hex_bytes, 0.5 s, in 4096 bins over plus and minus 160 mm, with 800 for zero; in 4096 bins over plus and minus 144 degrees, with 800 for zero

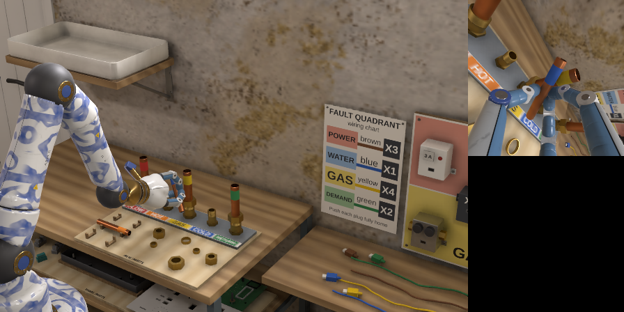R -167 884 1593, 51 43 75, 84 -45 -32, 8, tips 0 -18 146, 9 6 143, -2 7 145. Base. Camera 994, -1 44 90, 100 2 0

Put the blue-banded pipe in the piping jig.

7D6BC18F678D917960F51800800800800800800800800800800800800
